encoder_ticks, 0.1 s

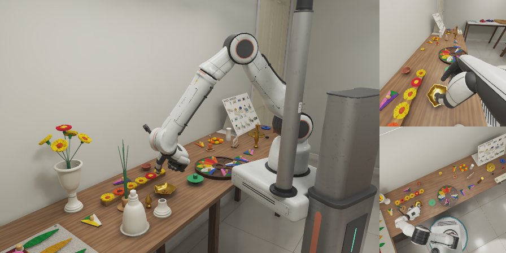R joints -68 32 113 150 -77 32, 426 364 141, 53 13 -84, 25 -97 0, 28, tips 21 32 176, 21 101 178, 9 62 105, -14 57 93, -30 56 85. Torso joints 578. Base. Camera -628 861 681, 82 -49 -29, -51 -86 1
1272,2416,3336,3760,1176,2416,28,21,32,176,21,101,178,9,62,105,-14,57,93,-30,56,85,578,0,0,2048

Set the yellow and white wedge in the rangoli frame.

1263,2411,3332,3764,1170,2410,27,21,32,176,21,100,178,8,62,106,-14,57,93,-30,56,85,578,0,0,2048
